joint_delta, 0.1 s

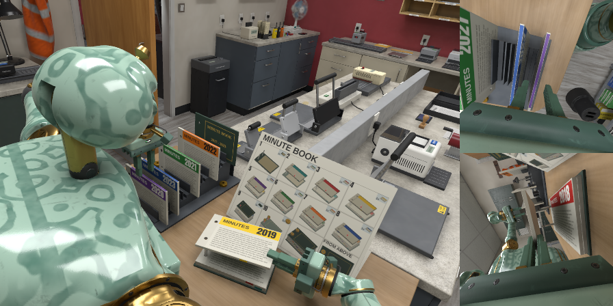R joints 76 34 -105 70 -26 87 -56, 439 -62 92, -39 92 -4, 2 -4 -100, 6. L joints 132 89 -119 141 -123 116 -65, 288 348 170, 0 0 -100, -98 -21 0, 32. Torso joints 368. Base. Camera -22 -406 715, 55 66 -51, 79 -60 8

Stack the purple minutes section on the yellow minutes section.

R495501502499503496498494 L495500497500498493503500 B500500500
